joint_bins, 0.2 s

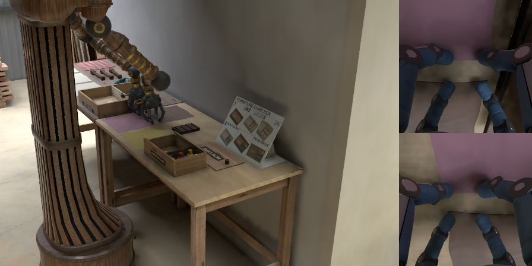R joints 18 46 -102 87 37 -78 35, 550 87 874, 14 0 -99, 70 71 10, 55, tips 0 -37 179, 38 0 179, 0 37 179, -37 0 179. L joints 60 65 -129 103 45 -59 20, 549 274 874, 14 0 -99, -70 70 -10, 56, tips 0 38 179, 37 0 179, 0 -38 179, -38 0 179. Torso joints 598. Base. Camera -839 -2602 2045, 50 77 -39, 84 -54 1

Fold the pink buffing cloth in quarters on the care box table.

128 128 128 127 128 129 128 72 128 128 128 128 128 128 128 128 128 128 128 128 128 127 128 127 128 128 128 73 128 128 128 128 128 128 128 128 128 128 128 128 128 128 128 128
